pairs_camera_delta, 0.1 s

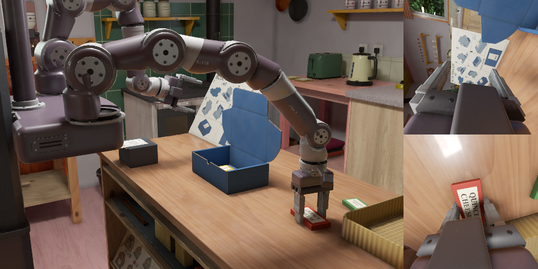R 283 211 1110, 2 96 27, 95 -10 29, 56. L -28 -137 1521, 81 15 57, -25 96 11, 94. Base. Camera 516, -1 -96 -26

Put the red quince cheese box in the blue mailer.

R: position x=+0 y=-12 z=-4 rotation rx=+0.0 ry=+1.9 rz=+0.6 grip=-2 | L: position x=+0 y=+0 z=+0 | base forward=+0 left=+0 turn_left=+0.0
